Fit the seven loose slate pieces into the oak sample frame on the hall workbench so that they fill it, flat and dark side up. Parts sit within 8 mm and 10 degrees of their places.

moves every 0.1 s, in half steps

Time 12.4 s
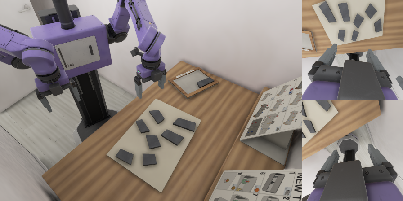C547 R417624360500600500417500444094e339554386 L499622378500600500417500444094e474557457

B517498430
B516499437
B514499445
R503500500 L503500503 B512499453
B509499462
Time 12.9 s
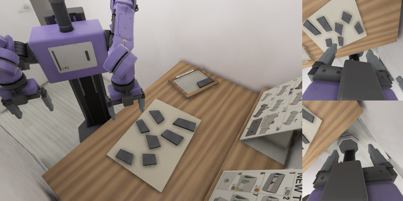C547 R394624349500600500406500465094e324554392 L478622347500600500406500465094e471557432

B506499472
R503498503 L503498503 B504499482
R503498503
R504500502
L504500502
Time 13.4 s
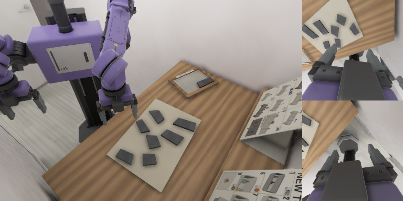C547 R390624348500600500405500469094e321554394 L473622343500600500405500469094e470557426

hold
hold
hold
L505518503500500500471 B500500500
L512538508
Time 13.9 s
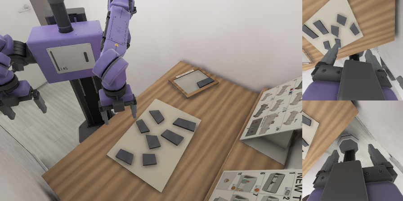C547 R390624348500600500405500469094e321554394 L474623343500600500405500469070e470557426

L524570516
L537594524
L547612533
L557620538
L564622543
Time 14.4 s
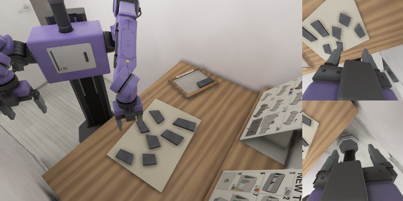C547 R390624348500600500405500469094e321554394 L482641348500600500405500469065e474558427

L566622546
L569622549500502500500
L572620549
L572618549
L569620546
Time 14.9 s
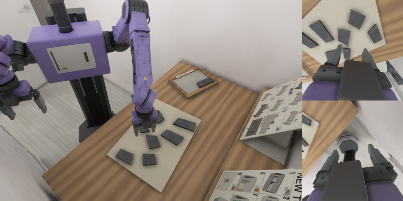C547 R390624348500600500405500469094e321554394 L494662356500600500405500470065e483562426

L561620542e549544483
L550618536
L535600525
L520580514
L509550508
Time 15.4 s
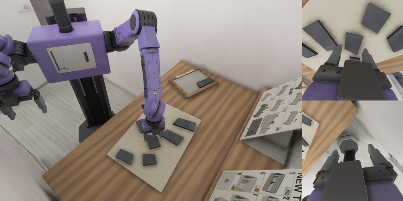C547 R390624348500600500405500469094e321554394 L503685362500600500405500470065e491571422

hold
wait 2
L500500500
hold
L499502498
L497512500
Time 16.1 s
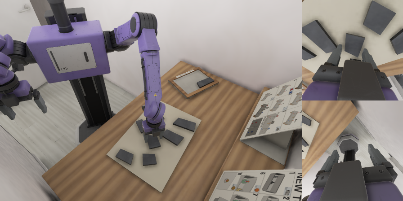C547 R390624348500600500405500469094e321554394 L504687362500600500405500470065e491573421

L496522501
L496526501
L498522501
L500514500
hold
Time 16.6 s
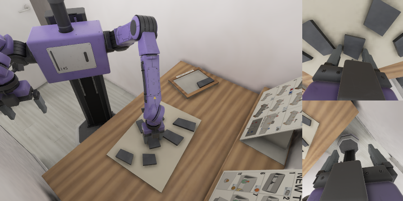C547 R390624348500600500405500469094e321554394 L503691362500600500405500470065e491575419

hold
L500500500500502500460
L500500500500502500460
L500500500500500500460
L500500500500500500490
L500500500500500500490
L500500500500500500490
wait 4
L500480500
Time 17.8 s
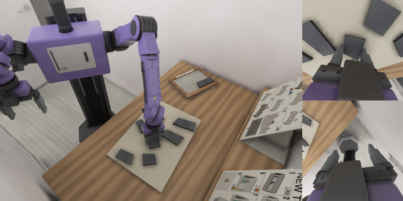C547 R390624348500600500405500469094e321554394 L503691362500600500405500470054e491575419

L502462506500502500500
L512442532500510500500
L525436565500520500500
L537444600500530500500
L547460621500536500500
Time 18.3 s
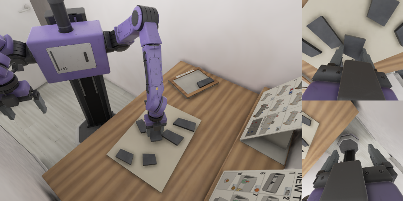C547 R390624348500600500405500469094e321554394 L505683367500600500403500476054e493567428

L552476632500540500500
L552488638500542500500e547472618
L552494638500544500500
L551498641503544500500
L551498641503544500500
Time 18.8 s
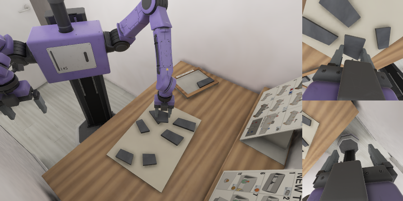C547 R390624348500600500405500469094e321554394 L517679395500600499400500505054e502561450

L551500641503544500500e516492613
L551502641501544502500e497484593
L551502641500544500500e469472553
L551502641500544500500e452462518
L554498641502544499500e449462497
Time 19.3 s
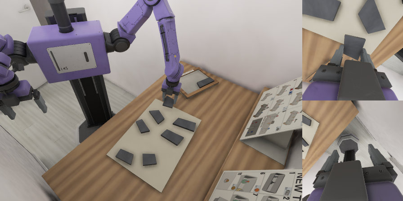C547 R390624348500600500405500469094e321554394 L527679421499600499406499533054e501558466

L556496640502544499500e459470493
L557496641502544499500e472480495
L557498641500544497500e484490500
L557500641500544497500e497498505
L556502640500544497500e508506512
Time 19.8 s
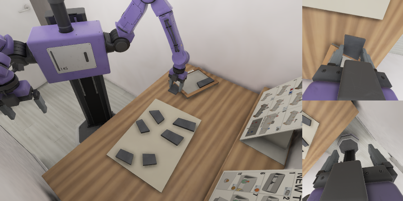C547 R390624348500600500405500469094e321554394 L538679448499600499419500559054e496554466

L554504638502544499500e519512515
L552512635502542499500e527520519
L550518627502540499500e533526522
L540526603502532499500e535530522
L528528574502524499500e533528519
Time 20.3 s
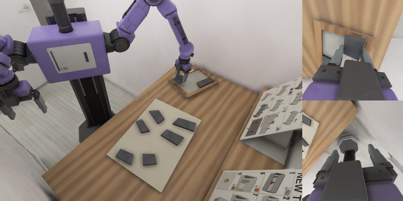C547 R390624348500600500405500469094e321554394 L549681473500600499437500578054e501557470

L516522542
hold
hold
hold
hold
L499502498500502500500
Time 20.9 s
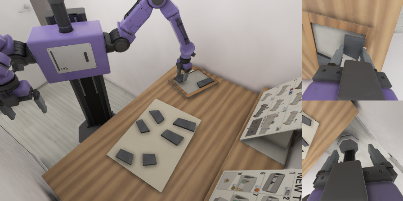C547 R390624348500600500405500469094e321554394 L551684478500600500442500582054e504560472

L499506498e506504492
L497514497e511508488
L497518500501502502500e514512485
L497520500e513514491
L496520501e512512495
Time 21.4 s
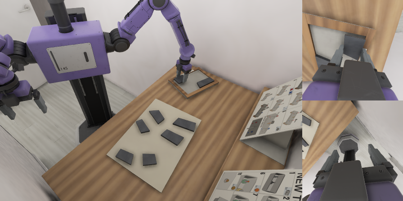C547 R390624348500600500405500469094e321554394 L550687478500600500443499582054e506561470

L493514501
L493510501500500500510
L493506501
hold
hold
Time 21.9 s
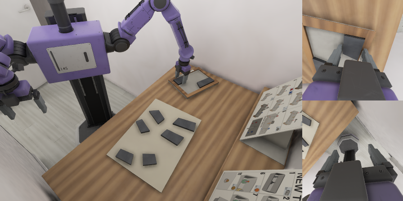C547 R390624348500600500405500469094e321554394 L549689478499600500443499582064e507562470

hold
hold
L497478497499500498500
L494458490499502498500
L479440460499508498500
L458436428500516500500
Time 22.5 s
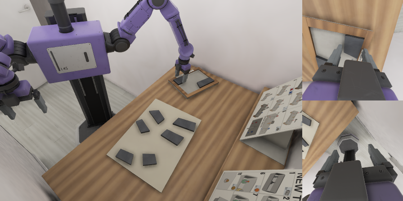C547 R390624348500600500405500469094e321554394 L549685476500600500444500583064e503559470

L440446395500522500500
L430460378500526500500
L424478367500528500500e439468436
L423488363498530501500e445476434
L420496363498530501500
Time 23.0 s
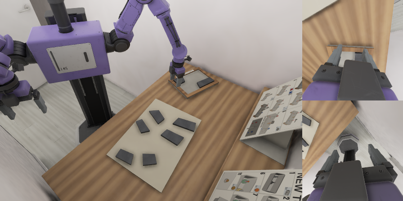C547 R390624348500600500405500469094e321554394 L536677454501600500458500591064e491551459

L420498363498530501500
L419500361498530501500
L420500360498530501500
L420500360498530501500
L420500360498530501500
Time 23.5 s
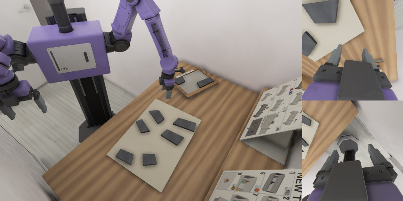C547 R390624348500600500405500469094e321554394 L521677428501600500477500597064e481550447

L420500360498530501500e453508437
L420500357498530501500e452512436
L420500357498530501500e453516437
L420500357498530501500e456520440
L420500357498530501500e457524442
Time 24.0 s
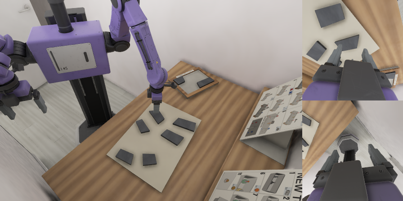C547 R390624348500600500405500469094e321554394 L507677405501600501495500600064e471552434

L419500358498530501500e458528443
L419500358498530501500e460532442
L418500357497530503500e463536442
L419500356497530503500
L419502356497530503500
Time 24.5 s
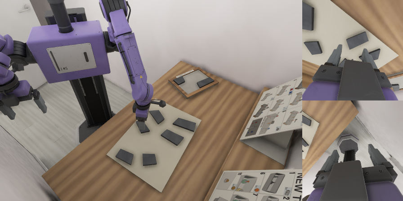C547 R390624348500600500405500469094e321554394 L490677376500600501516499599064e463558423

L420504357498530501500
L422510359498530501500
L423520363497528500500e491568438
L429530373497526500500
L444540400497520500500
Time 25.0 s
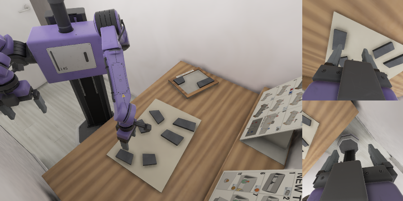C547 R390624348500600500405500469094e321554394 L475680350500600501535499594064e459570411

L464544431498514501500
L480536462e510540475
hold
hold
hold
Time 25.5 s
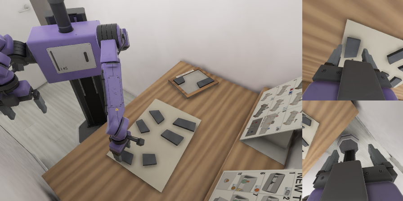C547 R390624348500600500405500469094e321554394 L470686341500600500541500591064e460578406

hold
hold
L500516500499502498500
L500530500
L500534500
L500528500
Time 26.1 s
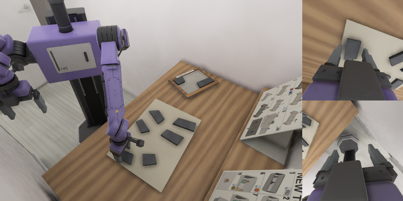C547 R390624348500600500405500469094e321554394 L470689341500600500542500591064e460580405

hold
L500508500
hold
L500500500500500500460
L500500500500500500460
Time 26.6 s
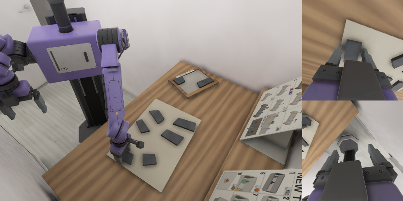C547 R390624348500600500405500469094e321554394 L470691341500600499542500591047e460581404

L500500500500500500460
L500500500500500500490
L500500500500500500490
L500500500500500500490
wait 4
L501478502
L504458507501496502500
L523438533501476502500
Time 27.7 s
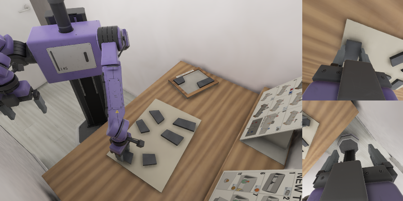C547 R390624348500600500405500469094e321554394 L470689341500600499541501591045e460579405

L544434565503452500500
L566444597501428502500
L579460617501414502500e502428557
L586476629501406502500
L590486631502402499500
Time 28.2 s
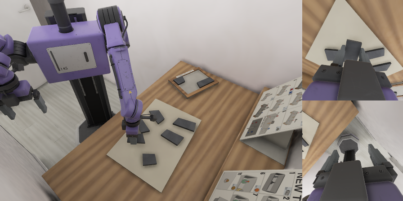C547 R390624348500600500405500469094e321554394 L483679360499600500494500600045e461566415

L592494632502402499500
L592496632502402499500
L592498635501402502500
L590500634501402502500e523474536
L590500634501402502500
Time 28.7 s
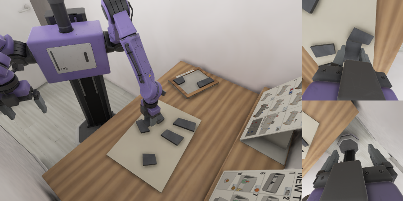C547 R390624348500600500405500469094e321554394 L501678385499600499435500576045e465558423

L590500634502402499500
L590500634502400499500
L590500634502402499500
L590500634502402499500
L592500632502402499500e546500519
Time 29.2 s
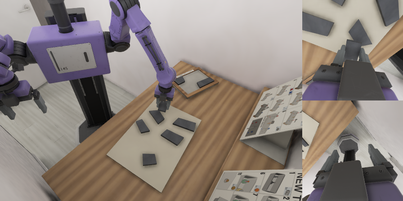C547 R390624348500600500405500469094e321554394 L519678410499600499402500520045e473556429

L592500632502402499500e549506516
L589500632503402500500e553510515
L590498634503402500500e557514517
L592498632502402499500e561518518
L593498634502402499500e567524519
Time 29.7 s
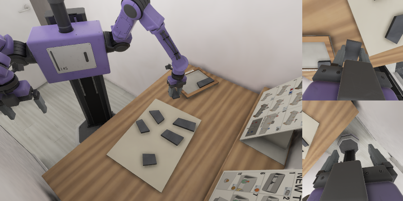C547 R390624348500600500405500469094e321554394 L536678434499600499410499457045e483557433

L593500634502402499500e569528522
L590500634502402499500e574534523
L590500634502402499500e573538526
L592498632502402499500e576542529
L590498634502402499500e577548534
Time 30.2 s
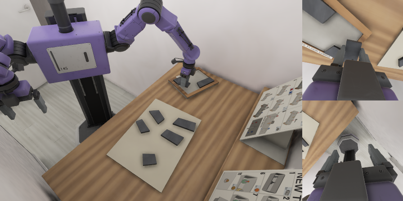C547 R390624348500600500405500469094e321554394 L552679457500600499449499414045e497563438

L592498632502402499500e578552541
L590500634502402499500e576558548
L590502634502404499500e576562556
L589504632502404499500e574568563
L586510629502406499500e572572570
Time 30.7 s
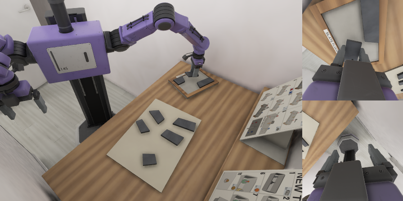C547 R390624348500600500405500469094e321554394 L572679484500600500518500402045e512574447

L583516622500410500500e564576574
L567524598502428499500
L549530571502446499500
L528524542
hold
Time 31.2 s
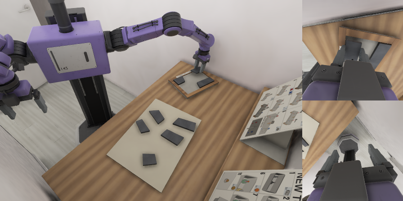C547 R390624348500600500405500469094e321554394 L583683500500600500555500417045e522587458

hold
L500500500499498498500
hold
hold
L499504498500500500500
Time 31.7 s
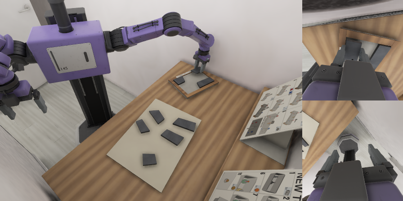C547 R390624348500600500405500469094e321554394 L583684501501600500557499418045e523588459

L496510498
L495518497
L496522498
L498522501
L500518506
